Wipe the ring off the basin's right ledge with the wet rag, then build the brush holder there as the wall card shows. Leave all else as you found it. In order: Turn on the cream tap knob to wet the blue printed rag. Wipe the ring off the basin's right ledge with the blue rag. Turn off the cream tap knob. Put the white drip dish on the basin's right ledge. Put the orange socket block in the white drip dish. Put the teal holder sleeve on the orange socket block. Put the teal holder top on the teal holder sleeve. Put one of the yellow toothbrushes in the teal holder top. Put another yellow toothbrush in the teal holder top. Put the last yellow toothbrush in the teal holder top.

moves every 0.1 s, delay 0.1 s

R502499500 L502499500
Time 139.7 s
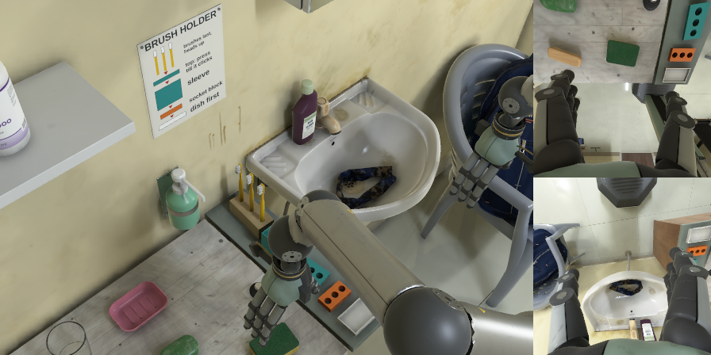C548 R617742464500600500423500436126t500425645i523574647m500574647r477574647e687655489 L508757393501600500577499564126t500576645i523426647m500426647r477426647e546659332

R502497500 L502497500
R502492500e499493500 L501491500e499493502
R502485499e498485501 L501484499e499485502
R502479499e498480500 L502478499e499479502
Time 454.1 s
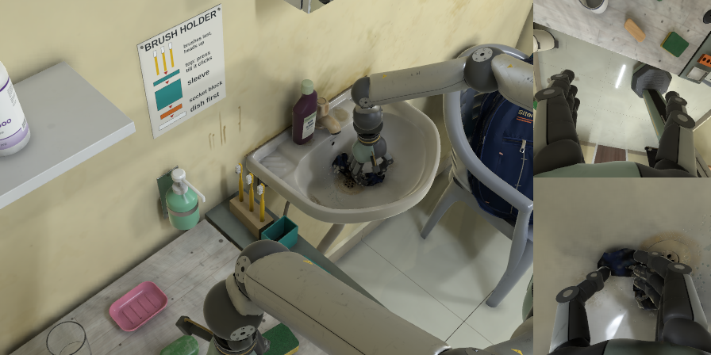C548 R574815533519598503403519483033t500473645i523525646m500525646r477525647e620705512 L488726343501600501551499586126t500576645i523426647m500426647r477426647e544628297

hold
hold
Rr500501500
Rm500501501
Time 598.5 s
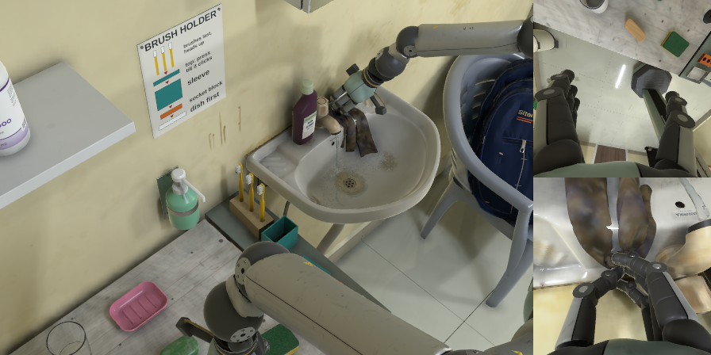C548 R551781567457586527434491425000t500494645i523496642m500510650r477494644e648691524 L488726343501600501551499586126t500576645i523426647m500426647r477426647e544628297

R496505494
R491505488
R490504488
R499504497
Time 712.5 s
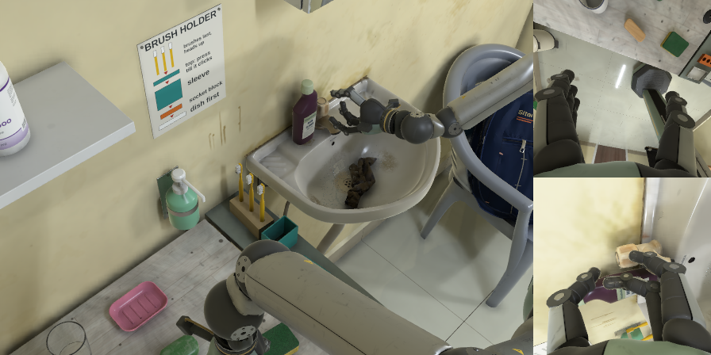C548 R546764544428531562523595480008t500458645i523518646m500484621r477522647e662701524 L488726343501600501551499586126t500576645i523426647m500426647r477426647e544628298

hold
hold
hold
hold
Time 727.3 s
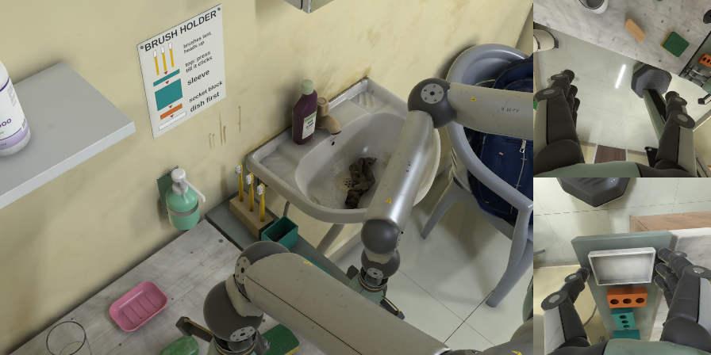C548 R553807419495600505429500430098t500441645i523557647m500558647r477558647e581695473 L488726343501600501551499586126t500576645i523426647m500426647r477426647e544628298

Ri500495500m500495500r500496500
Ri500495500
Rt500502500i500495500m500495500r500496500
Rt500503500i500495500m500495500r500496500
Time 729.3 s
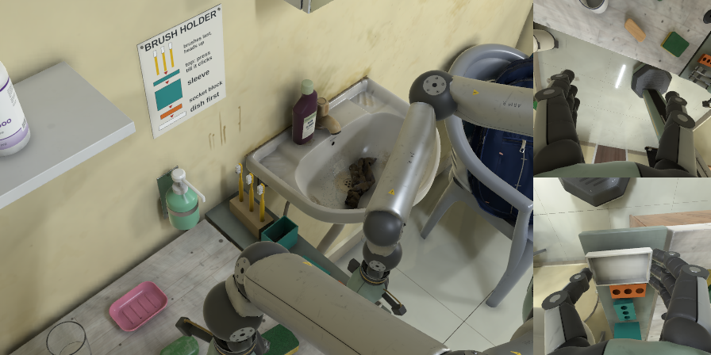C548 R554800421495600505429500430083t500447645i523548647m500548647r477548647e582690476 L488726343501600501551499586126t500576645i523426647m500426647r477426647e544628298

R507470544
R507471547
R506471547
R506472547
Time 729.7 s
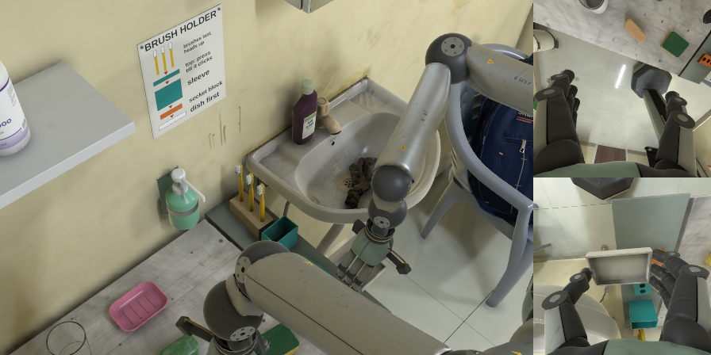C548 R556787439495600504429499430083t500447645i523548647m500548647r477548647e591679492 L488726343501600501551499586126t500576645i523426647m500426647r477426647e544628298

R506474547e531478529
R506476549e531479525
R506479551
R506485552
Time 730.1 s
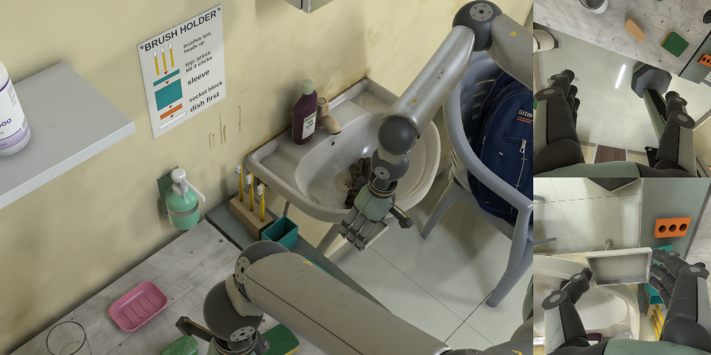C548 R558776460495600504429500430083t500447645i523548647m500548647r477548647e605670505 L488726343501600501551499586126t500576645i523426647m500426647r477426647e544628297

R505489554
R505494554
R505496554501499500500e527497514
R506498554e522497510
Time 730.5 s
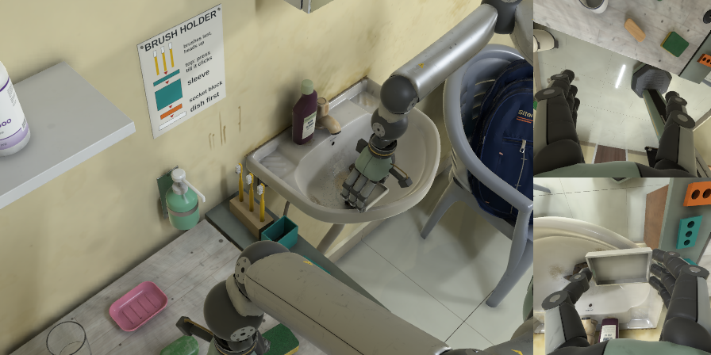C548 R560771483495600504429500430083t500447645i523548647m500548647r477548647e620667514 L488726343501600501551499586126t500576645i523426647m500426647r477426647e544628297

R505498554e521498509
R505498554e519501508
R506499554e515501506
R505498555
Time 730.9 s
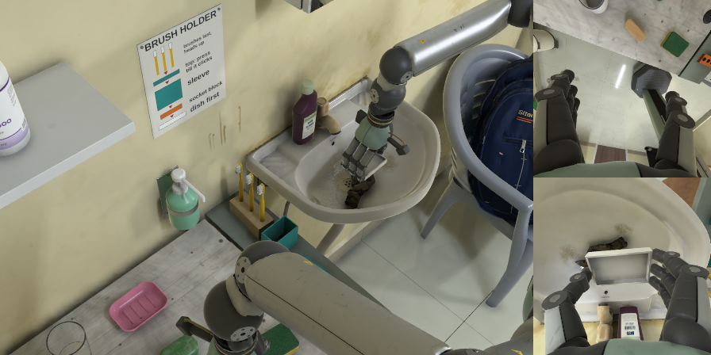C548 R562771506495600504429500429083t500447645i523548647m500548647r477548647e630667519 L488726343501600501551499586126t500576645i523426647m500426647r477426647e544628297

R505498554
R505498554
R505498554e501510502
R504498554
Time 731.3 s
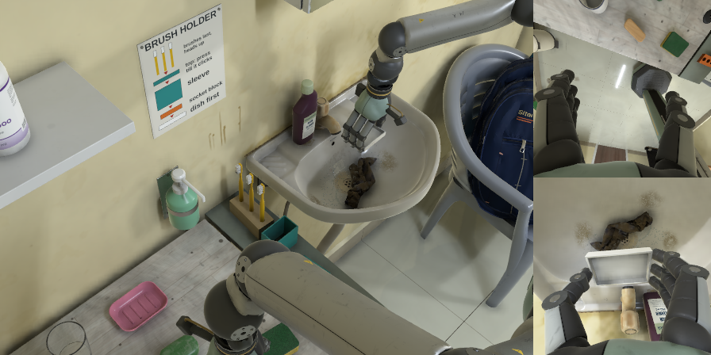C548 R564770531496600504429500429083t500447645i523548647m500548647r477548647e635668520 L488726343501600501551499586126t500576645i523426647m500426647r477426647e544628297

R503500553
R494502550
R486506545
R483510533
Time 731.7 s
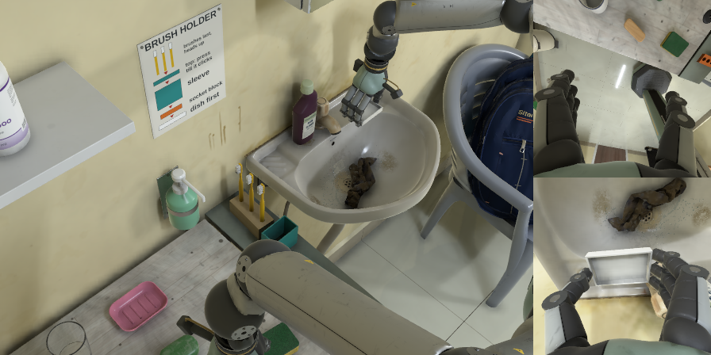C548 R564771554496600504429500429083t500447645i523548647m500548647r477548647e629672519 L488726343501600501551499586126t500576645i523426647m500426647r477426647e544628297

R486515523
R491514513
R497510505
R500505501
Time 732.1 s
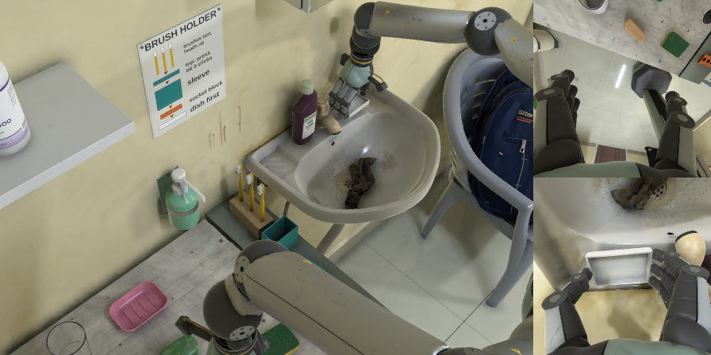C548 R557777565496600504429500429083t500447645i523548647m500548647r477548647e614681512 L488726343501600501551499586126t500576645i523426647m500426647r477426647e544628297

R502503500
hold
hold
hold
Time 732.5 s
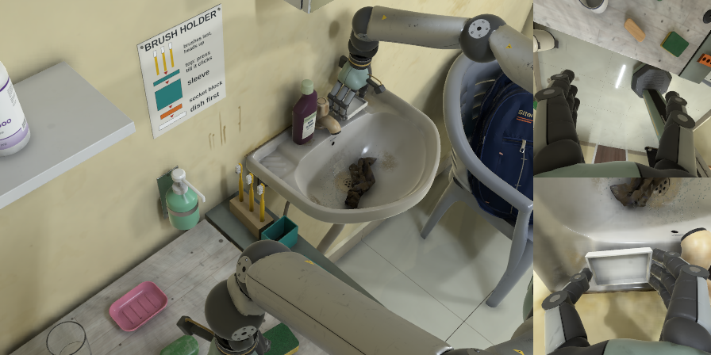C548 R557779566496600505429500429083t500447645i523548647m500548647r477548647e612684511 L488726343501600501551499586126t500576645i523426647m500426647r477426647e544628297

hold
hold
hold
R503498498
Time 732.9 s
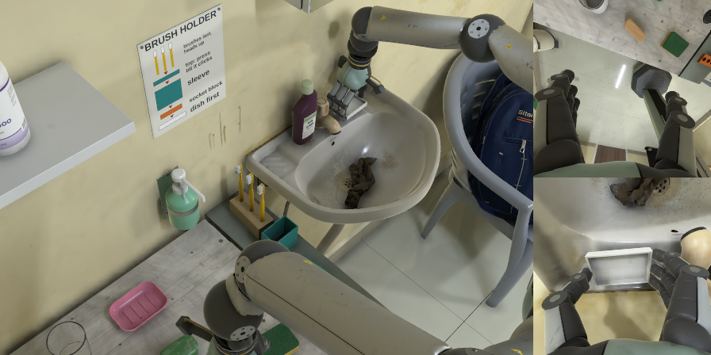C548 R556779566496600505429500429083t500447645i523548647m500548647r477548647e612684511 L488726343501600501551499586126t500576645i523426647m500426647r477426647e544628297

R503498497
hold
hold
hold
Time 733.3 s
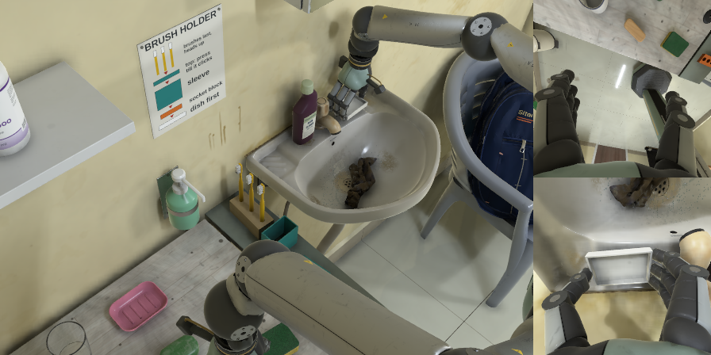C548 R557779565495600505429500429083t500447645i523548647m500548647r477548647e613683511 L488726343501600501551499586126t500576645i523426647m500426647r477426647e544628297

R502499499500499500500
hold
R502499498
hold
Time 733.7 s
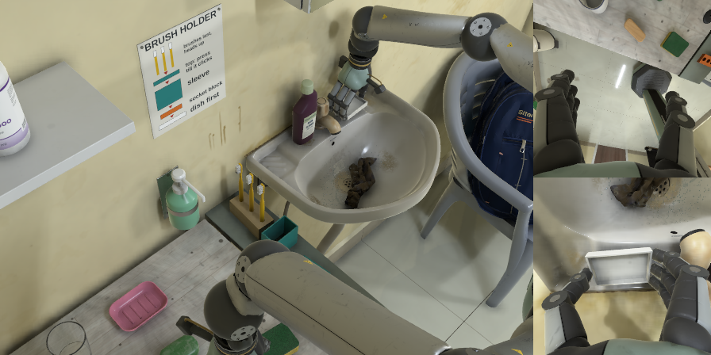C548 R557779565496600505430500429083t500447645i523548647m500548647r477548647e613683511 L488726343501600501551499586126t500576645i523426647m500426647r477426647e544628297

hold
hold
hold
hold
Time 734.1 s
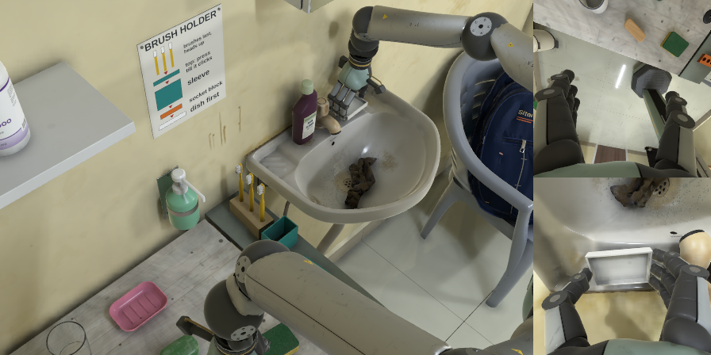C548 R557779565496600505430500429083t500447645i523548647m500548647r477548647e613683511 L488726343501600501551499586126t500576645i523426647m500426647r477426647e544628297

hold
hold
hold
hold
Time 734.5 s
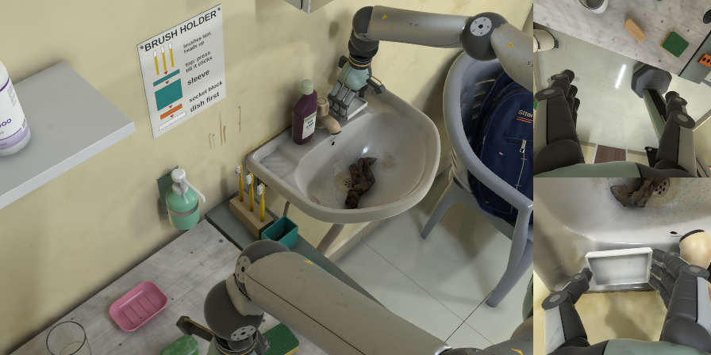C548 R557779565496600505430500429083t500447645i523548647m500548647r477548647e613683511 L488726343501600501551499586126t500576645i523426647m500426647r477426647e544628297

hold
hold
hold
hold
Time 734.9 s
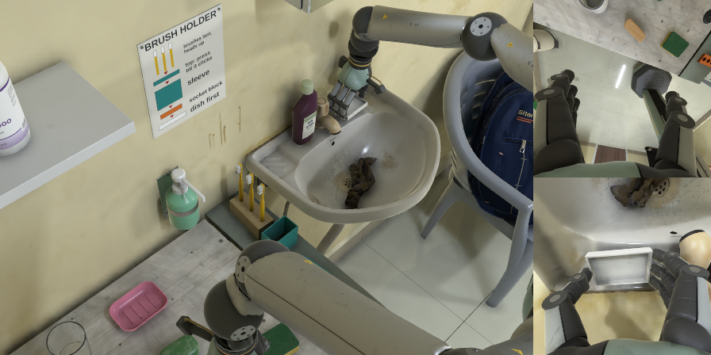C548 R557779565496600505430500429083t500447645i523548647m500548647r477548647e613683511 L488726343501600501551499586126t500576645i523426647m500426647r477426647e544628297

hold
hold
hold
R501501498500501500500
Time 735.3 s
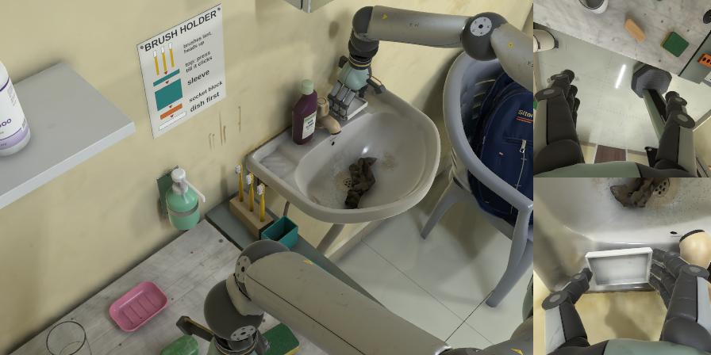C548 R557779565496600505430500429083t500447645i523548647m500548647r477548647e613683511 L488726343501600501551499586126t500576645i523426647m500426647r477426647e544628297

R500503497
R499504497
R500504497
R501505498
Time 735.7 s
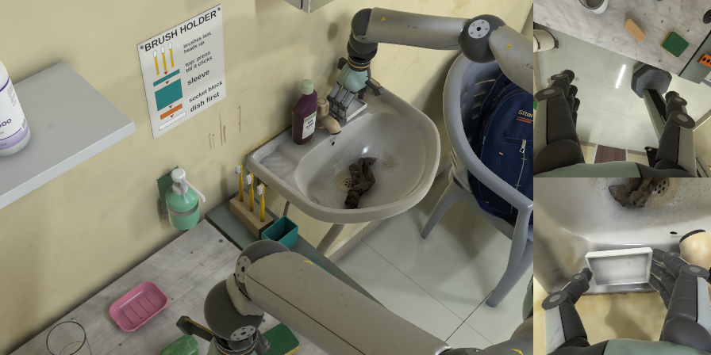C548 R556780565496600505429500429083t500447645i523548647m500548647r477548647e612684511 L488726343501600501551499586126t500576645i523426647m500426647r477426647e544628297

R502505499499501500500
R502505499
R502504499
R502504498
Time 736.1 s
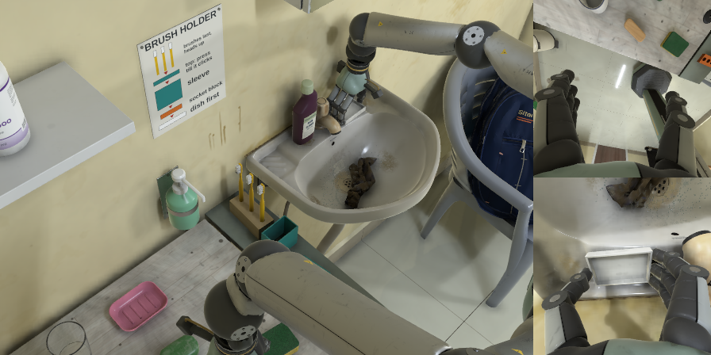C548 R556783565496600504429500430083t500447645i523548647m500548647r477548647e610687509 L488726343501600501551499586126t500576645i523426647m500426647r477426647e544628297

R502499498
hold
R502499500
hold
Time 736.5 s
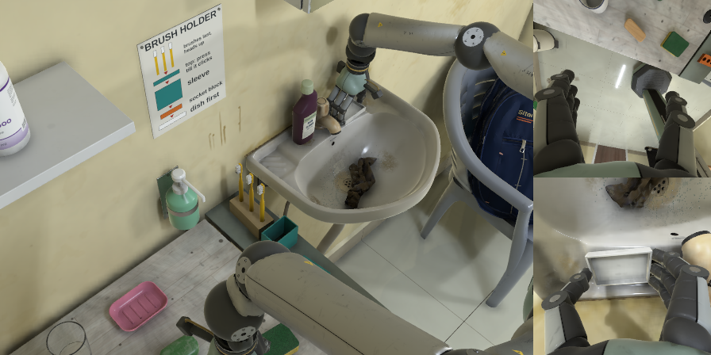C548 R556783565496600504429500430083t500446645i523547646m500548647r477548647e610687509 L488726343501600501551499586126t500576645i523426647m500426647r477426647e544628297

hold
hold
R503499498t500506500i500497500m500497500r500497500
Rt500501500i500499500m500499500r500499500
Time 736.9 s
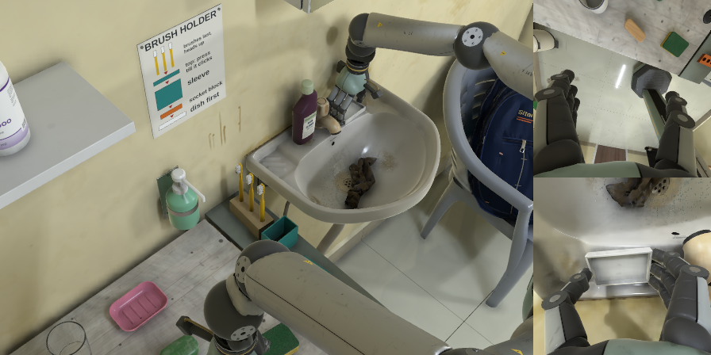C548 R556783565496600504429500430083t500446645i523547646m500548647r477548647e610687509 L488726343501600501551499586126t500576645i523426647m500426647r477426647e544628297

Rt500499500i500501500m500501500r500501500
hold
Rt500499500i500501500m500501500r500502500
Ri500502500m500502500
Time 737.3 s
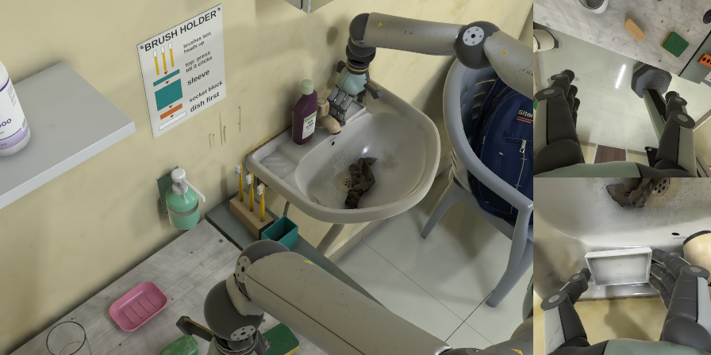C548 R556783565496600504429500430086t500445644i523548646m500549647r477549646e610687509 L488726343501600501551499586126t500576645i523426647m500426647r477426647e544628297

Rt500496500i500505500m500505500r500505500
Rt500495500i500507500m500507500r500506500
Rt500497500
Rt500499500
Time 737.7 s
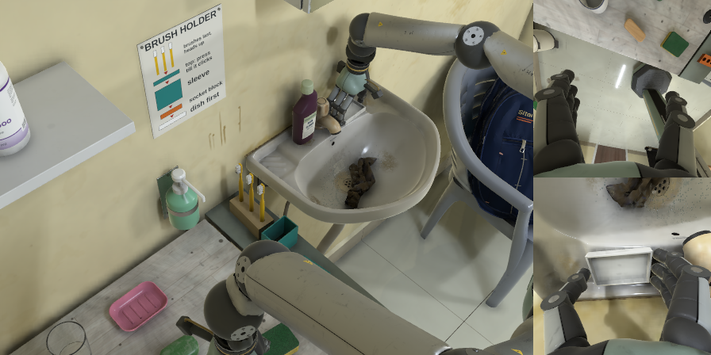C548 R556783565496600504429500430093t500442645i523553647m500553647r477553647e610687509 L488726343501600501551499586126t500576645i523426647m500426647r477426647e544628297

Rt500501500
Rr500501500
hold
hold
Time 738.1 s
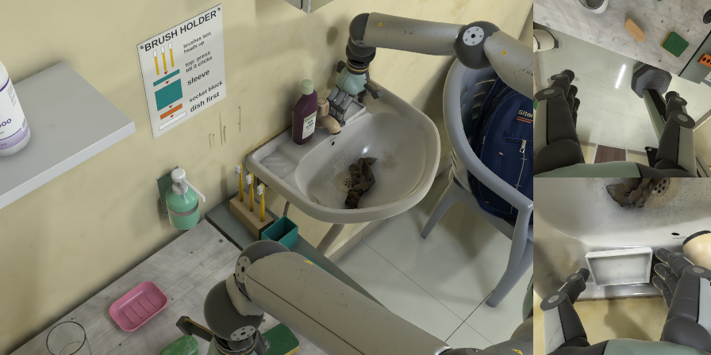C548 R556783565496600504429500430096t500442645i523556646m500556647r477555647e610687509 L488726343501600501551499586126t500576645i523426647m500426647r477426647e544628297

R503495498
R504487498
R508478495
R515469488
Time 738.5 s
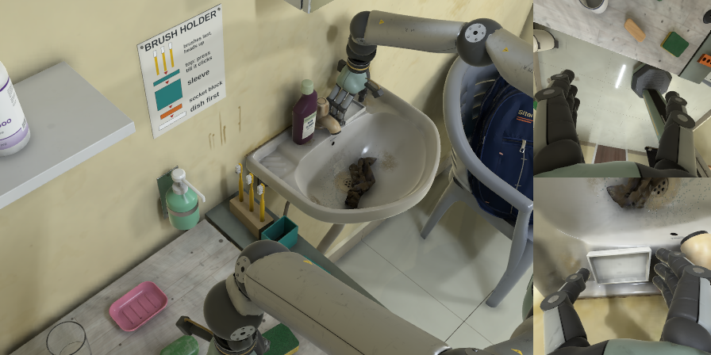C548 R556781565496600504429500430096t500442645i523556646m500556647r477556647e611685510 L488726343501600501551499586126t500576645i523426647m500426647r477426647e544628297

R517468476e541475522
R512477461e537481516
R505488449500499500500e524487509
R497496443e512494504
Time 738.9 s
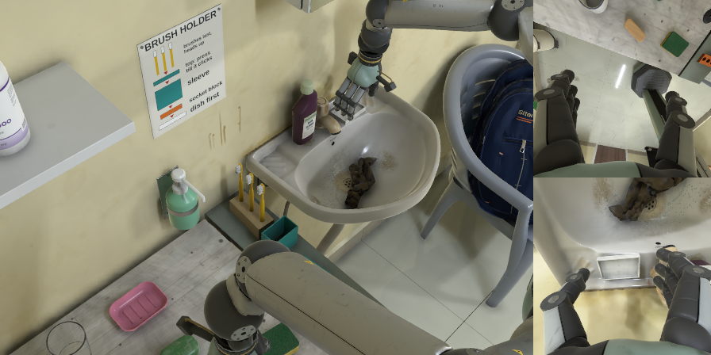C548 R561769555495600505429500430096t500442645i523556646m500556647r477556647e628674519 L488726343501600501551499586126t500576645i523426647m500426647r477426647e544628297

R493501443e501497500
R491502443e495499498
R492501445
R494502444
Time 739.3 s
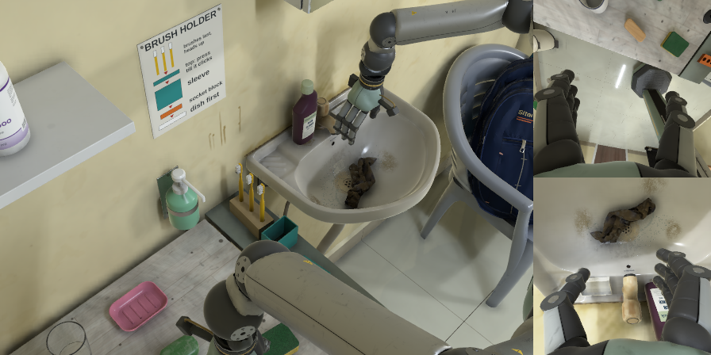C548 R558768531495600505429500429096t500442645i523556646m500556647r477556647e631671520 L488726343501600501551499586126t500576645i523426647m500426647r477426647e544628298

R494501444
R493501444
R492502444e477500490
R493502444e473494486
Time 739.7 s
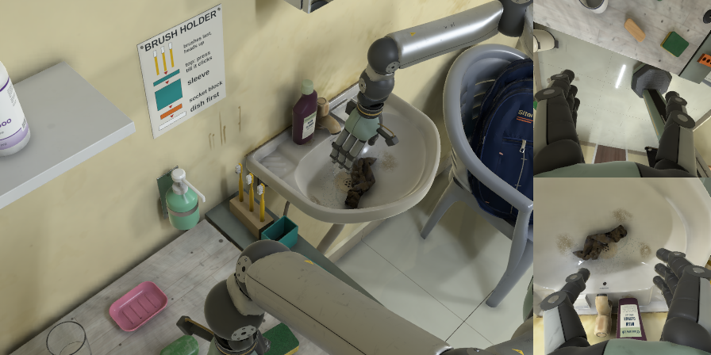C548 R555769506495600505429500429096t500442645i523556646m500556647r477556647e626673518 L488726343501600501551499586126t500576645i523426647m500426647r477426647e544628297

R493502444e471497484
R493504446500499500500e471500483
R494507445e467496478
R495510446e467498476
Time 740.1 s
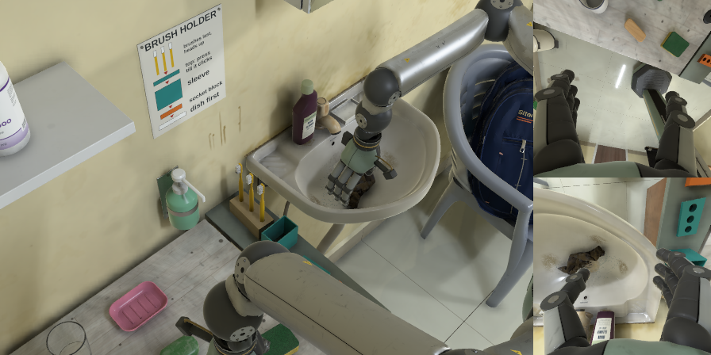C548 R551771482495600505430500429096t500442645i523556646m500556647r477556647e614671511 L488726343501600501551499586126t500576645i523426647m500426647r477426647e544628297

R495514447500500501500e466506473
R495519448
R495521451
R496524450
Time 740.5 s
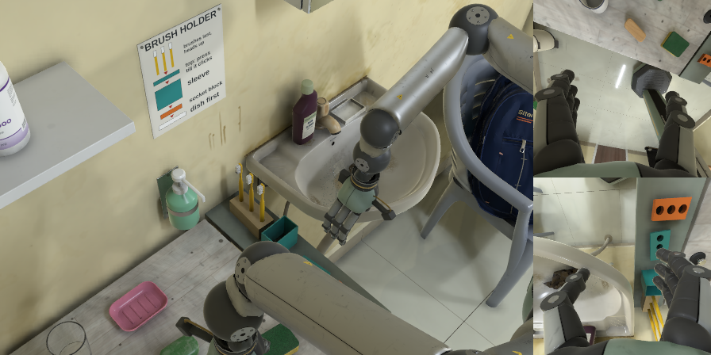C548 R548777459495600506430500429096t500442645i523556646m500556647r477556647e600673500 L488726343501600501551499586126t500576645i523426647m500426647r477426647e544628297

R496525453
R496527454
R497524462e478518468
R498517475
